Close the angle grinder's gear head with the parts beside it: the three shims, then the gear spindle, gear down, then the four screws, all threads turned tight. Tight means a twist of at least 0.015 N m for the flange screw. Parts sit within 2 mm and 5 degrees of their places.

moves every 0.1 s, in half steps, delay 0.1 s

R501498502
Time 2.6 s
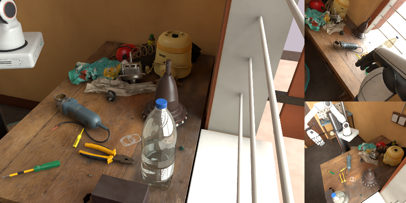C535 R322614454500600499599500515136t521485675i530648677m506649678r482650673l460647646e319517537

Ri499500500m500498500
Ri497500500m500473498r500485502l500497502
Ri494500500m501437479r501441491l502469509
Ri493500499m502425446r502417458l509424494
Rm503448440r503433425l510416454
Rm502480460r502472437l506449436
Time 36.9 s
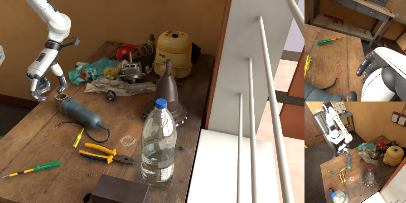C535 R403662483517598488437502422029t524532655i524601656m509562605r486557593l470556584e341523515

B481437500
B480436500
B480436500
B481438500
B483444501
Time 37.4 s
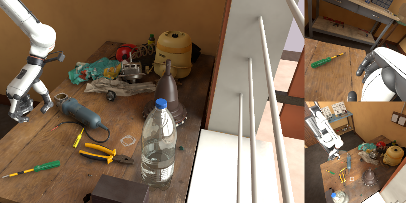C535 R397662447518598489437502422029t524532655i524601656m509562605r486557593l470556584e335523479

B484448501
B486454500
B488463500
B491472500
B495483500
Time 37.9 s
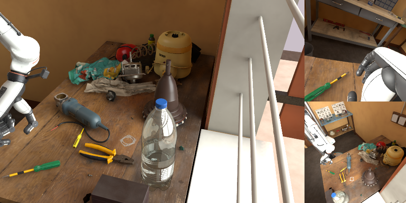C535 R393663422518598489438502422029t524532655i524601656m509562605r486557593l470556584e331523455

B498491500
hold
hold
hold
hold
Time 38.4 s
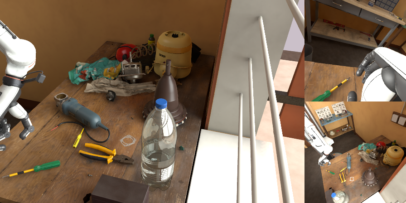C535 R393662419517598489438502422029t524532655i524601656m509562605r486557593l470556584e331523453

R498468500
R502434500500498500500
R519410506501486502500
R541410516503472505500
R568438526502456509500
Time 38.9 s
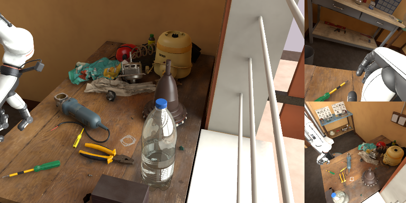C535 R396648420517598491444502417029t524532655i524601656m509562605r486557593l470556584e321517453

R586476534504442511500
R598496539504434511500
R596498537502436511500
R596498539500434510500
R597500541500434508500
